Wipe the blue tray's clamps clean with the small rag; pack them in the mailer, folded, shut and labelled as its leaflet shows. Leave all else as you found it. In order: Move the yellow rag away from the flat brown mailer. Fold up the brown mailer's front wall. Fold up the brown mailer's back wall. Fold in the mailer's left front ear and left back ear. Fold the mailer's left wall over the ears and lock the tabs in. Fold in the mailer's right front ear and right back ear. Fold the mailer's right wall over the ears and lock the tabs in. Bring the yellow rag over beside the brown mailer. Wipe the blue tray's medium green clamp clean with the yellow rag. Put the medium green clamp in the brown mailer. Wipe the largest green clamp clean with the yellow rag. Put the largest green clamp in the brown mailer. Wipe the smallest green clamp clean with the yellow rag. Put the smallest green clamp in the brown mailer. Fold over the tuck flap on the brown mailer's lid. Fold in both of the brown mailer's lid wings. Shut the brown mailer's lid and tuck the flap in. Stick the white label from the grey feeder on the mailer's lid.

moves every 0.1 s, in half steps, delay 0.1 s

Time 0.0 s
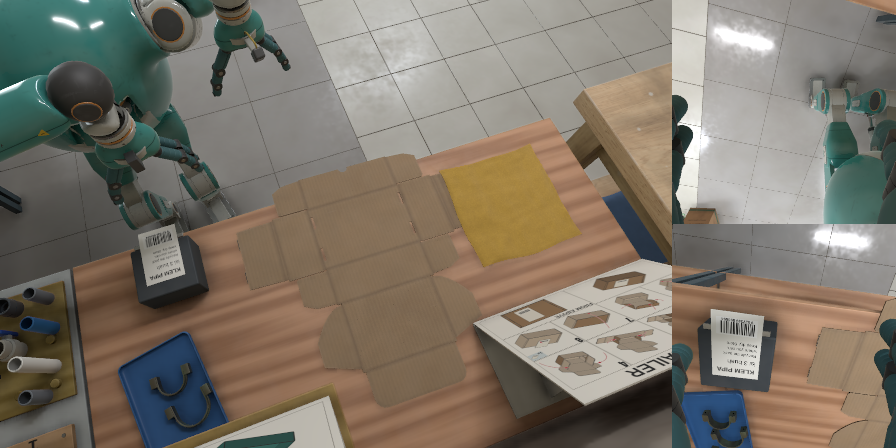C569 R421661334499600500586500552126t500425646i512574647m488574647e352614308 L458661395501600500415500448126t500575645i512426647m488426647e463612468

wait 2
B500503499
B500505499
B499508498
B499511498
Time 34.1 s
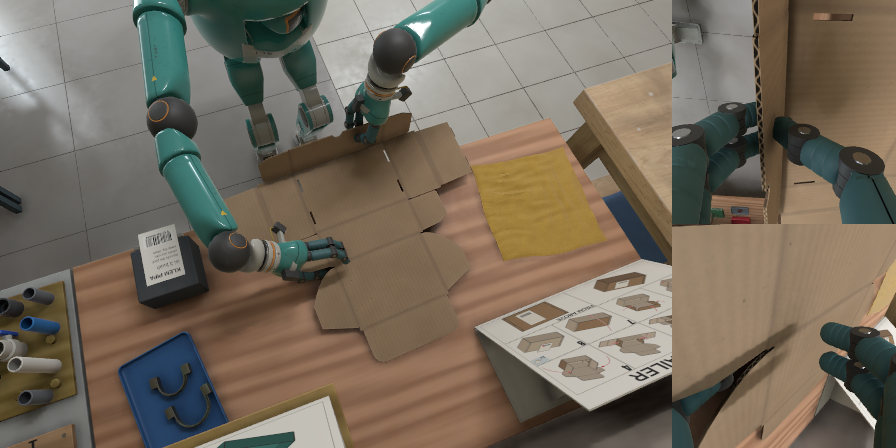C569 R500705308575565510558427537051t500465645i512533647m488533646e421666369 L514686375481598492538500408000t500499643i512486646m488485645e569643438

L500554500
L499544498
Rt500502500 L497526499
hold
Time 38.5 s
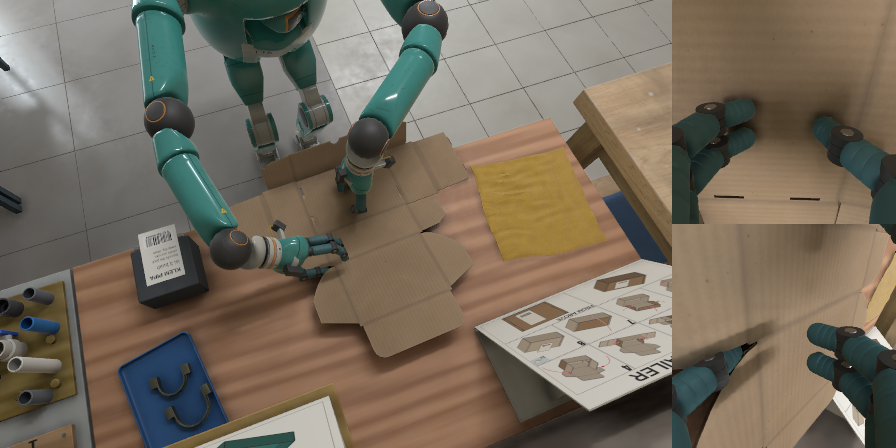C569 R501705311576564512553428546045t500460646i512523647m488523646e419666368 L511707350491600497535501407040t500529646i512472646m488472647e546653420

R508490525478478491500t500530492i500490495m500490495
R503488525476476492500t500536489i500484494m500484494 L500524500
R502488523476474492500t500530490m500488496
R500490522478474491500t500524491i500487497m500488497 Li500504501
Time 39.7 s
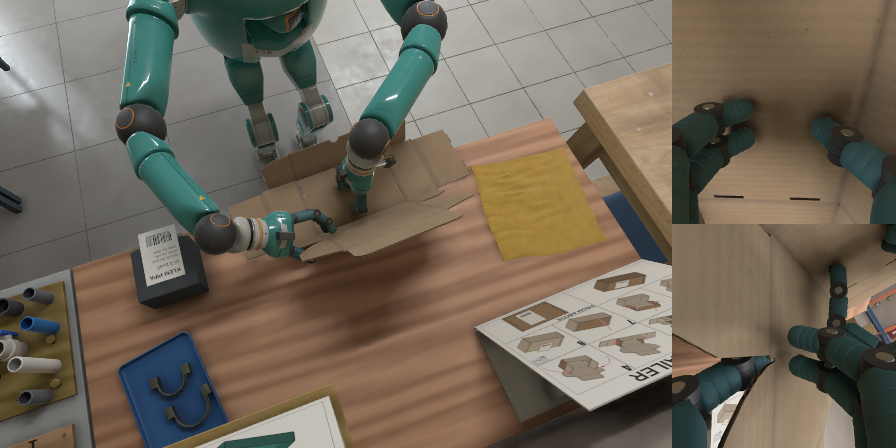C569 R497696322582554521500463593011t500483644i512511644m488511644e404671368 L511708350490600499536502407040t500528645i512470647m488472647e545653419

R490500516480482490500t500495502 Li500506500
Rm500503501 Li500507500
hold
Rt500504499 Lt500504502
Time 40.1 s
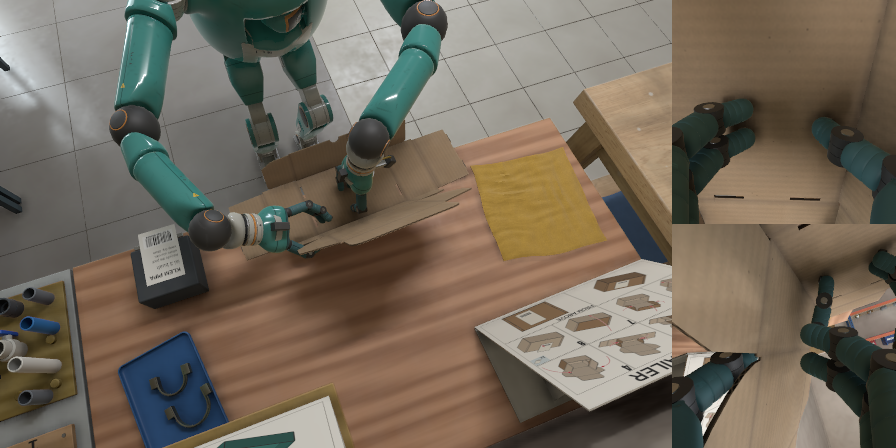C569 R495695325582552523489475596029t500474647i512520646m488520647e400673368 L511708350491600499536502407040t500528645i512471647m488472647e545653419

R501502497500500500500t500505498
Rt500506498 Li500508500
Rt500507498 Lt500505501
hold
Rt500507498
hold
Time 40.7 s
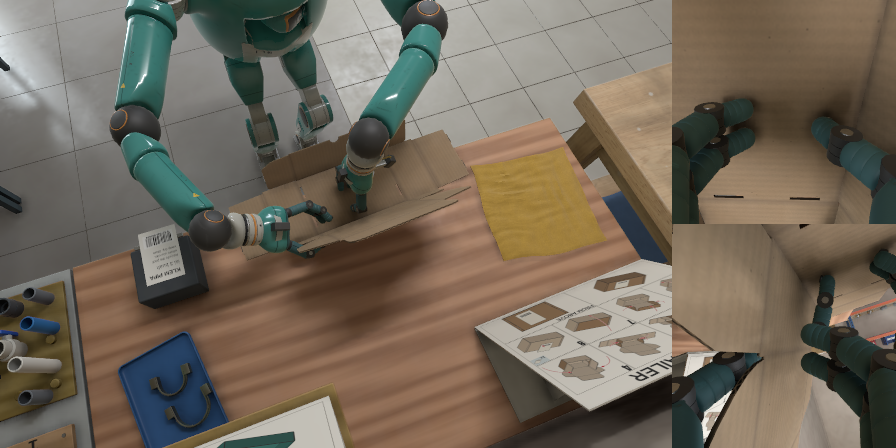C569 R495695325582552523489475596026t500476646i512520646m488520647e400673368 L511707350491600498536502407040t500528645i512471647m488472647e545653419

Rt500507498 Lt500505502i500509500
L498522496498500501500
L498522496496500502500t500506501i500509499
hold
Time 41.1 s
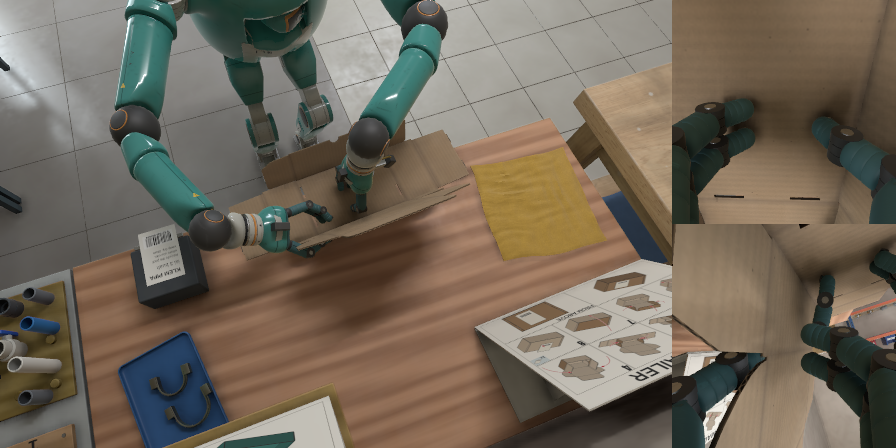C569 R495695325583552523489475596024t500479645i512520646m488520647e400673368 L511707350491600498536502407040t500529646i512471647m488472647e545653419

R498504501497498499500 L499522494t500505501
R494504505491492495500t500505499
R490506512485486492500
R486506518479482488500
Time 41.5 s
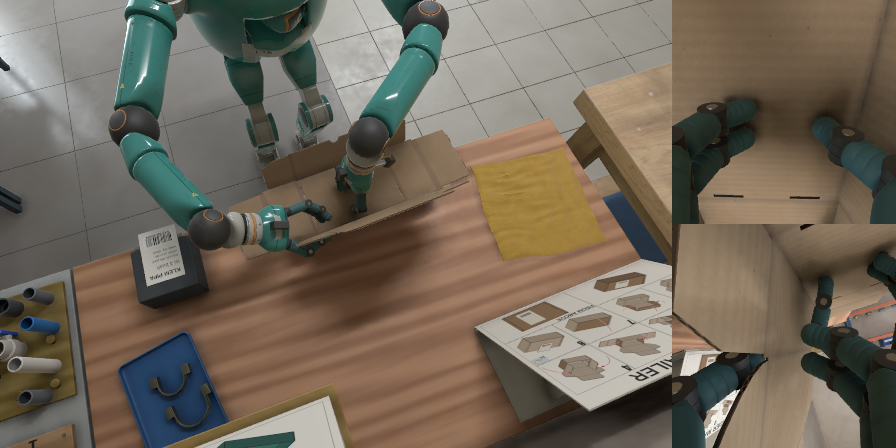C569 R495695326583551523486479597023t500479645i512520646m488520647e399674368 L510708350490599497536501407040t500529645i512473646m488472647e546653420

R485506520476480487500
R486506518476482487500t500504499 Li500506500
R492508515482486491500
R496508511491492495500
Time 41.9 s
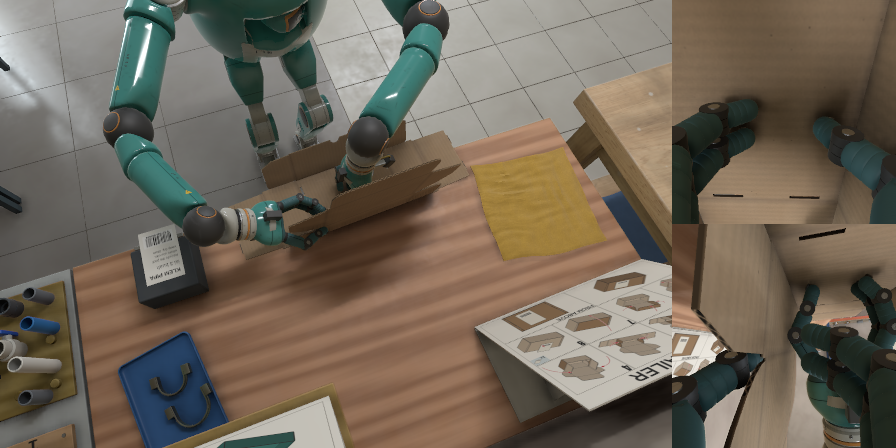C569 R492695329584547525473498596026t500477646i512520646m488520647e394677369 L510708350491599497536500407039t500529646i512474646m488472647e546653420

Rt500509497 Li500503501
Rt500510497
Rt500511496 Li500502501
R502506504t500506498i500496500m500495500 Lt500504500
R507508501504494498500t500504499 Li500501501
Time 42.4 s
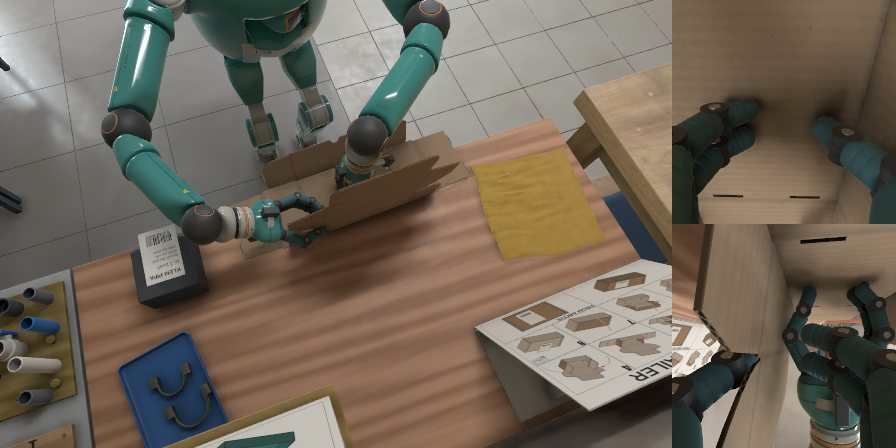C569 R492695330585546525470503595028t500475646i512520646m488520647e393678370 L510708350491600496536500407039t500530646i512475646m488472647e546653420

R511512499505492497500t500502499i500496500m500495500
R513512500505492497500i500496500m500495500 Li500500501
R514512497505492496500i500496500m500495500
R514512497505492496500t500502499i500496500m500495500 Li500500502
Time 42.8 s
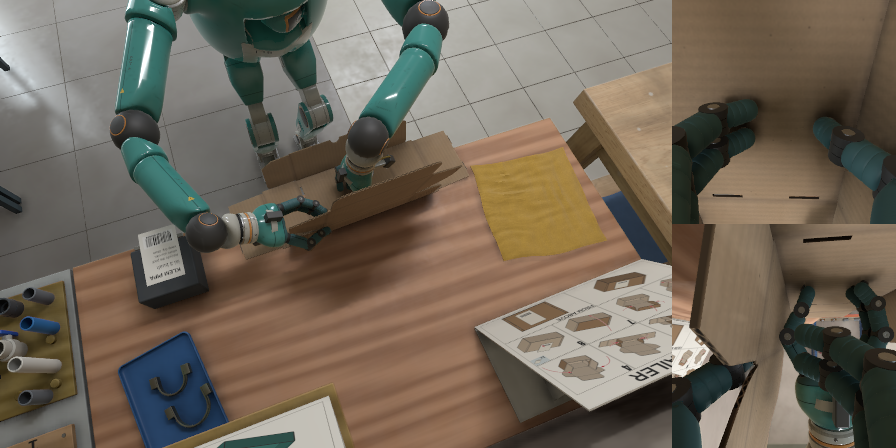C569 R493696330585543531466501594023t500474646i512515646m488513647e397678369 L510708350490599497536501407040t500529645i512474646m488472647e546653420

R513510498505492496500i500496500m500495500 Lt500504501i500499502
Rt500501500i500496500m500495500
Ri500496500m500495500
Rt500501500i500495500m500496500 Li500498502
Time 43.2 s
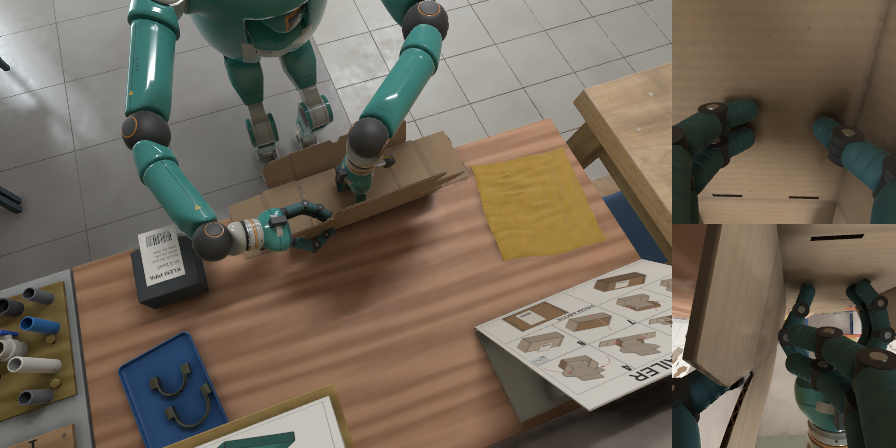C569 R495697330585540535462500592018t500473646i512509646m488507647e403679369 L510708350490599497536501407040t500529645i512474646m488472647e546653420

Ri500495500
Rt500503499i500499500m500498499
Rt500512496i500495497m500493496 Li500497502
Rt500522492i500488493m500486492
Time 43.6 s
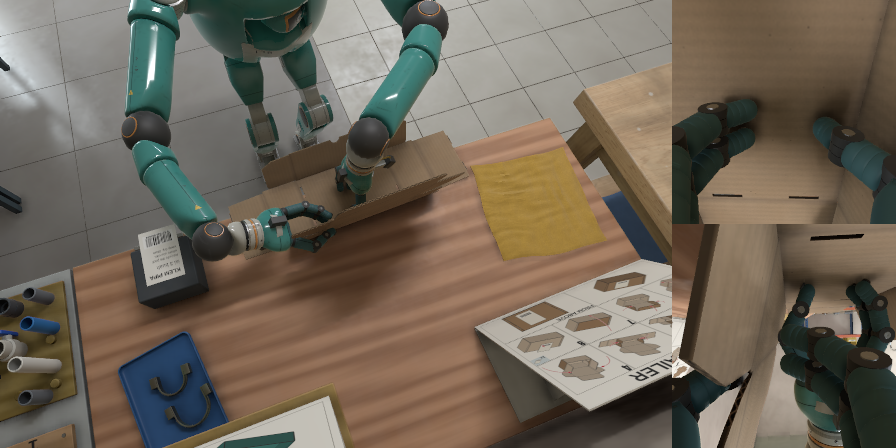C569 R495697330585540535462500592015t500473646i512506646m488504646e403679369 L510708350490599497535501407040t500529645i512474646m488472647e546653420

Rt500530487i500482490m500481489
Rm500486492
R498506501t500524488i500487493m500488494 Li500496503
R497512504
R495518507 Li500495503
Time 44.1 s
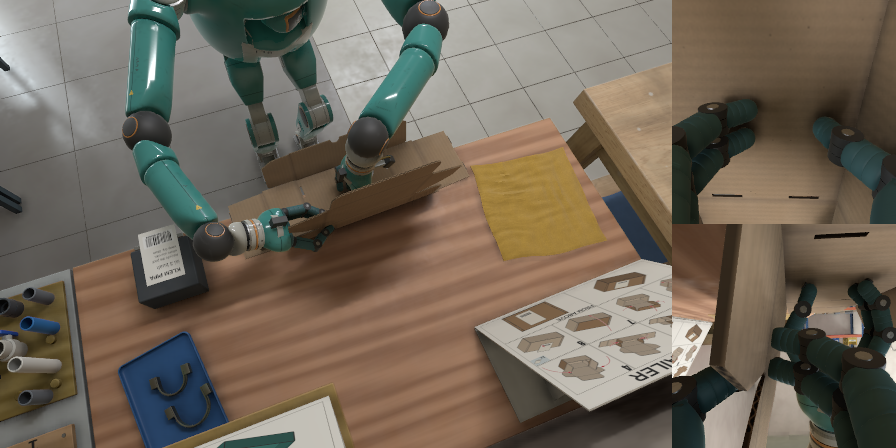C569 R496697330585540535462500592000t500482643i512498642m488494641e403679369 L510708350490599497535500406040t500529645i512474646m488472647e546653420

R495524507i500488494
R494528510 Lt500503501
R492530511 Li500493503
R494534510503498505500 Lt500503500
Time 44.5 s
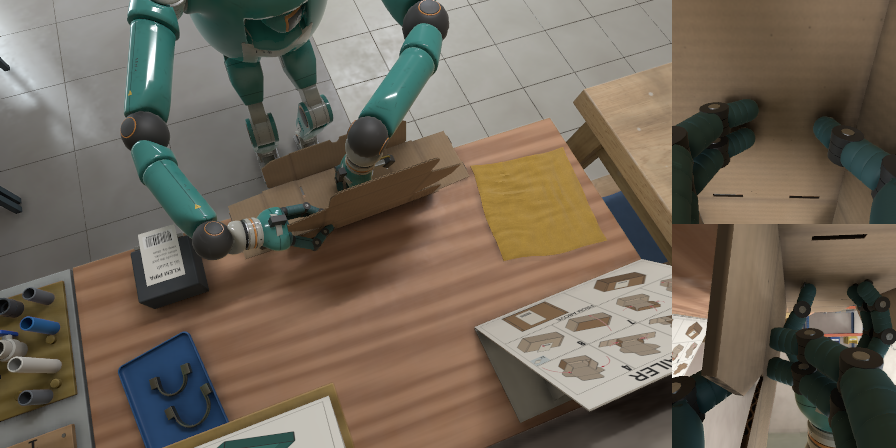C569 R495697330586539534462501593000t500481644i512497642m488493641e401680370 L510707350491599497535500406040t500530646i512474646m488472647e546653420

R494534510 Li500492503
R495536507
R495536507 Li500491503
Lt500503499
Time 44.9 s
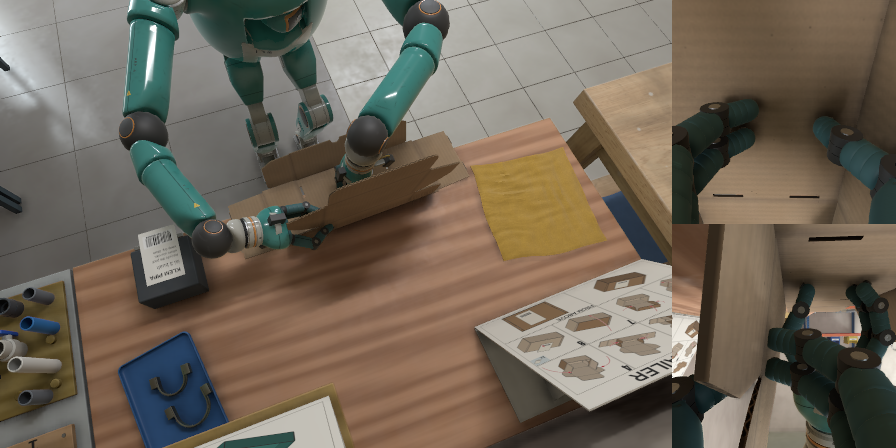C569 R495697331586539534463502593000t500480644i512496642m488492641e400680370 L510707350491599496535500406039t500530646i512475646m488472647e546653420

Li500490502
Lt500503499i500489502
L504514494
L504498494i500488503
L505474496
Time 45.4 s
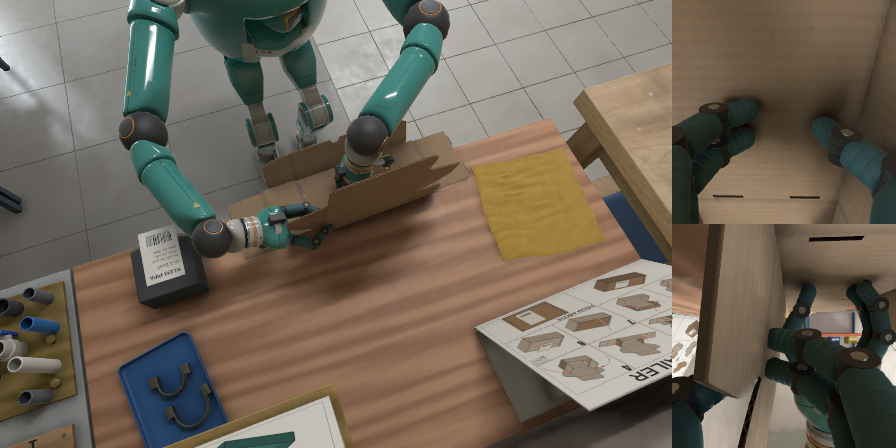C569 R495697331586539534463502593000t500480644i512496642m488492641e400680370 L510708350491599496535500406038t500528645i512475646m488472647e546653420

L505444496i500489502
R495538507 L511426504i500502499
R495536507 L522424518i500507498
L539432534499498503500t500499500i500508498
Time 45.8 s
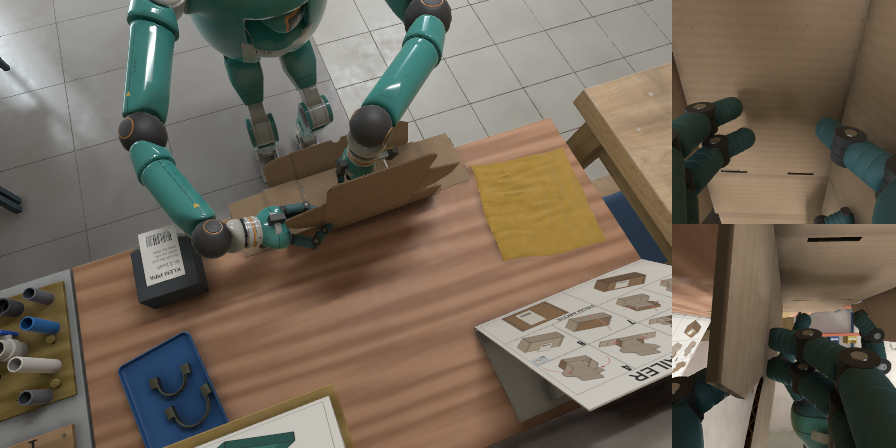C569 R495697331586539534462502593000t500480643i512496642m488493642e400681370 L511698351490599496535500407047t500532645i512464648m488472647e546648420

L553442550500498504500t500497500i500505499
L560454560500498504500
L560464564498498505500
L557478570499498507500
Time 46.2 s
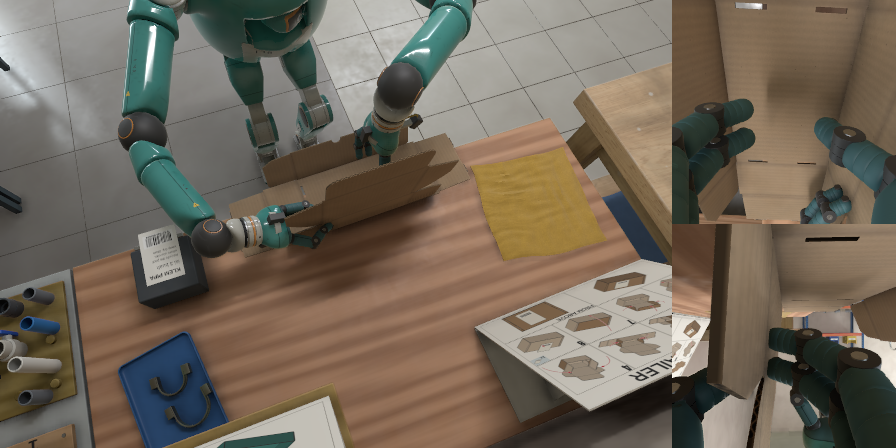C569 R495697331586539534462502593000t500481643i512496642m488493642e400681370 L522684361488599495537500407041t500530645i512471646m488472647e560642430

L550498576499498507500
L544516576497500508500
L542524577498500510500
L539524576500500509500
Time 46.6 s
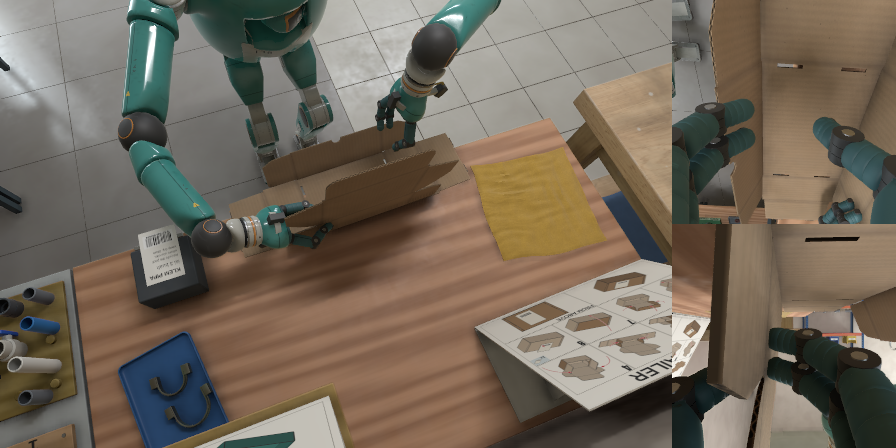C569 R495697331586539534462502592000t500481643i512496642m488493642e400681370 L534684380482598492538499407041t500529645i512471646m488472647e580644451

L538524573499500507500
L533522564499500507500
L525518548499500507500
L516512528
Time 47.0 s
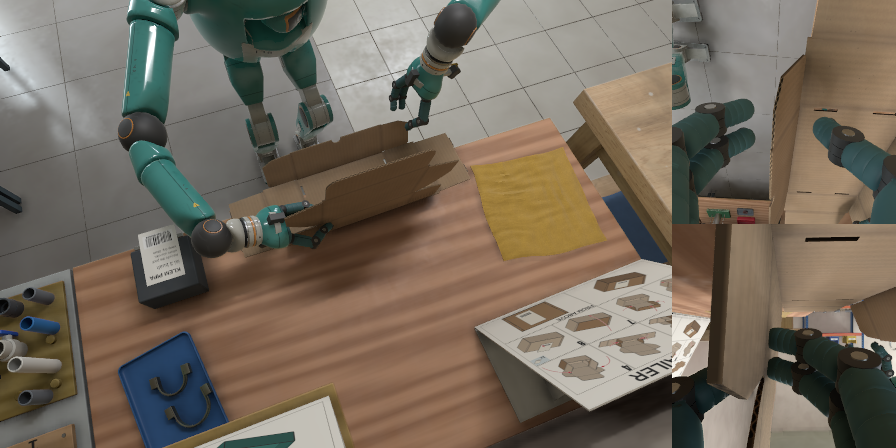C569 R495697331586539534462502592000t500481643i512496642m488493642e400681370 L542688395477597490538500408041t500529645i512471646m488472647e588645468

L506506513
hold
hold
L505522487t500501500i500499500m500499500
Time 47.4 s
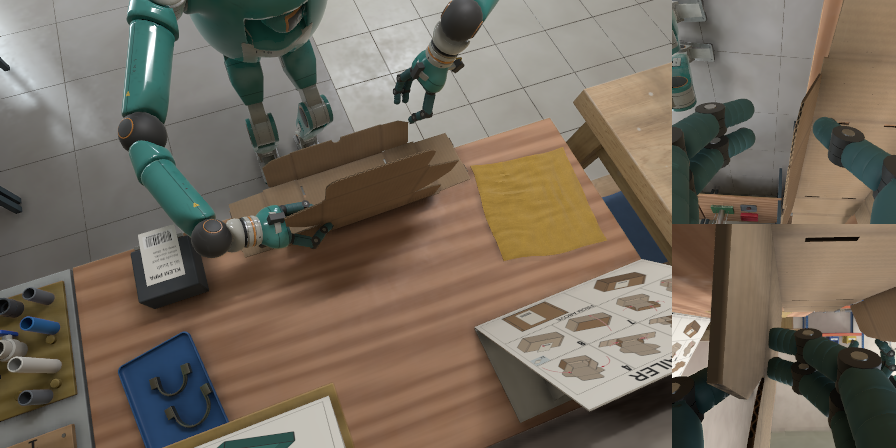C569 R495697331586539534462502592000t500481643i512496642m488493642e400681370 L543689398476596490538500407041t500529645i512471646m488472647e589645470

L506542477500502500500e497512484
L507556470e496518478
L508560465500502500500e495522476
L510562462500502500500
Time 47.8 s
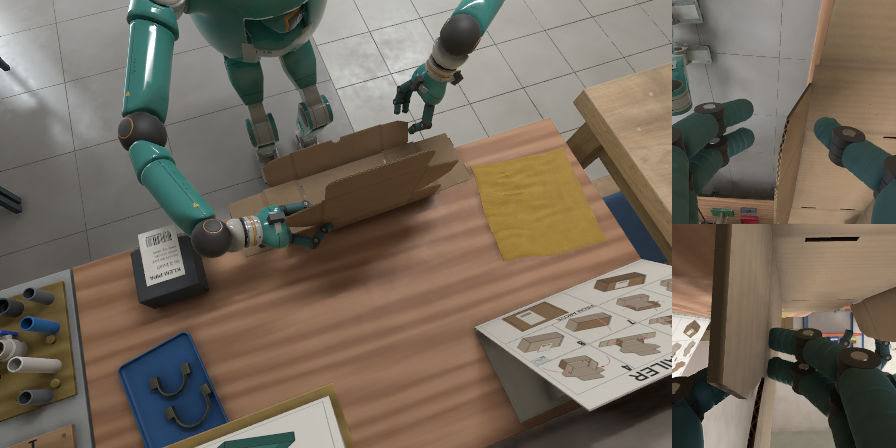C569 R495697331586539534462502592000t500481643i512496642m488493642e400680370 L544697394476597490537500407042t500530645i512471646m488471647e588648467

L514552455
L516524446500502500500
L519502438
L508490434503500501500
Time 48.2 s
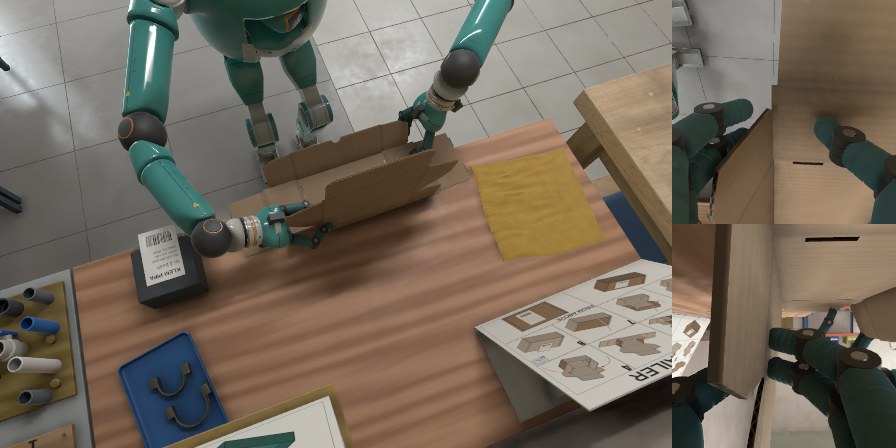C569 R495697331586539534462502592000t500481643i512496642m488493642e400681370 L547706385475596491536501407042t500530645i512471646m488471647e586653460

L493488435506502504500
L473492440507502505500m500503499
L459496449508502507500m500504499
L448500463508502507500
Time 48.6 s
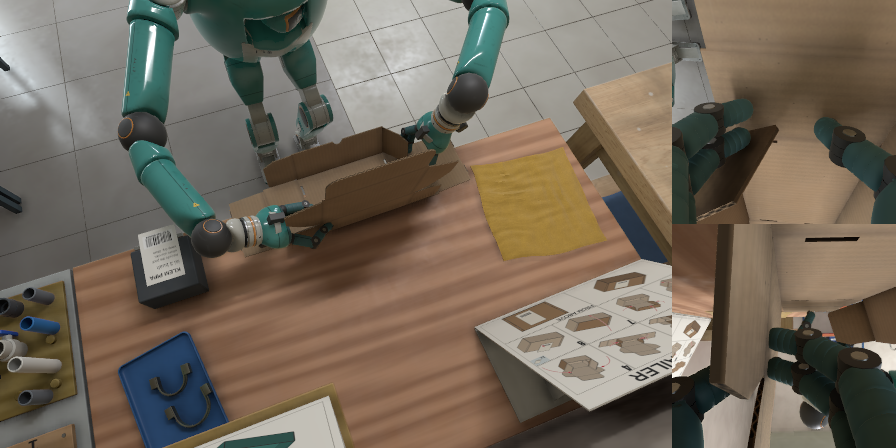C569 R495697331586539534462502593000t500481643i512496642m488493642e400681370 L545704371472596495534505406044t500530645i512471646m488468647e578655446

L441504475507502505500m500504499
L442508490506502504500m500503500
L453510503
L481502507499500498500
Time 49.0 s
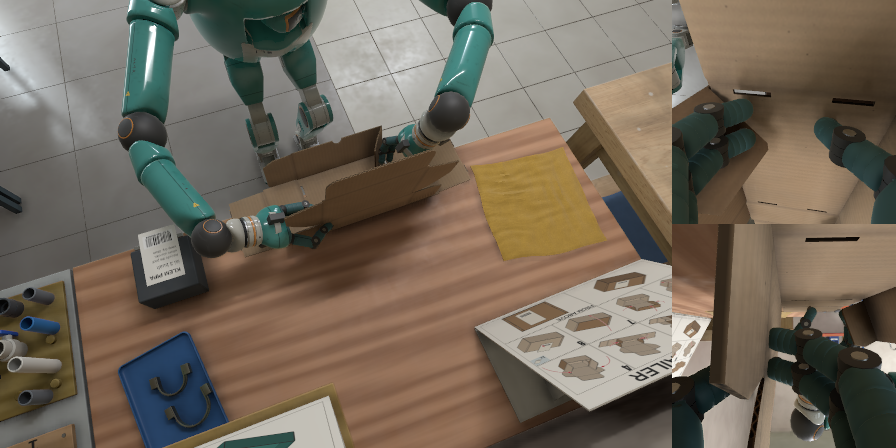C569 R495697331586539534462502592000t500481643i512496642m488493642e400681370 L533704366468595502532512406041t500530645i512471646m488473646e570656437

L514492506495498498500
L544486508489496501500m500499501
L566486512485494501500m500498501
L579494517479494503500m500497501
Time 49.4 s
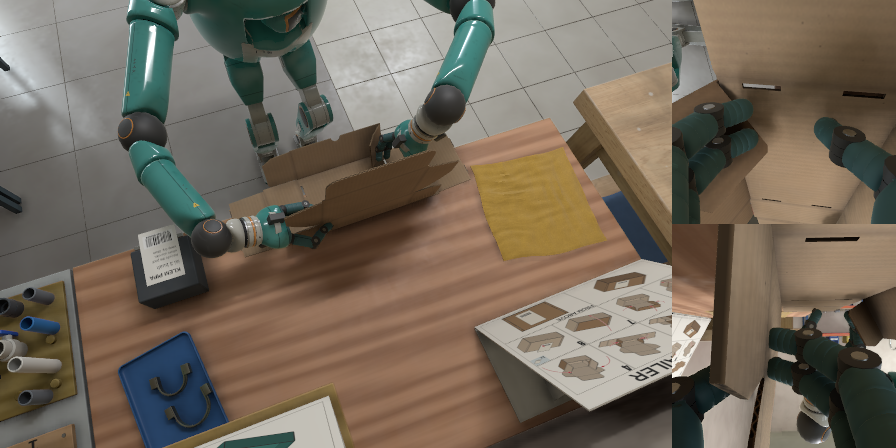C569 R495697331586539534462502592000t500481643i512496642m488493642e400681370 L534703368469595497533508406041t500530645i512471646m488474646e574655441

L586502516476494505500m500498500
L590506498475490499500e537500562
L587504473474488493500e520494537
L567506450479490493500
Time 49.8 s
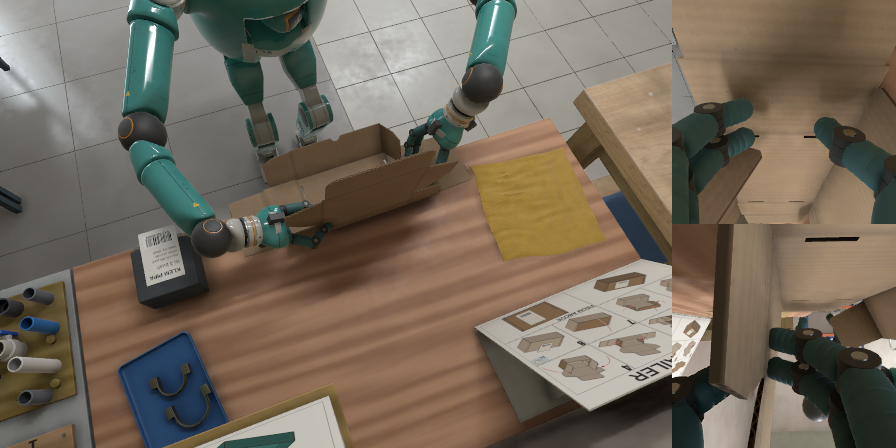C569 R495697331586539534462502593000t500481643i512496642m488493642e400681370 L553702370468592479539492408042t500530645i512471646m488471647e584655455

L543508437483494493500
L510508437488496495500
L485504447492496497500
L468502467
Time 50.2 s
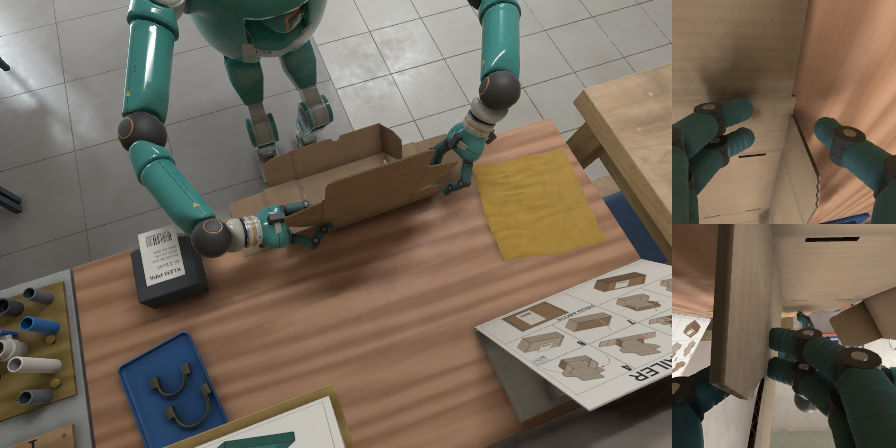C569 R495697331586539534462502592000t500481643i512496642m488493642e400681370 L562703358474590465543478412042t500530645i512471646m488471647e582657452

L463500484
L475500494
hold
hold
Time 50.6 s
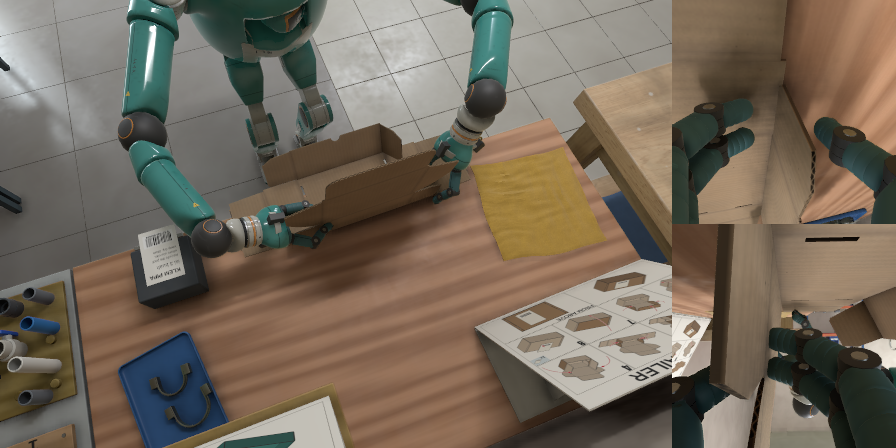C569 R495697331586539534462502592000t500481643i512496642m488493642e400681370 L556703354475590463544477413042t500530645i512471646m488471647e580657448

hold
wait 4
L491502518502500499500
L478500537504502498500
L468496544505502496500
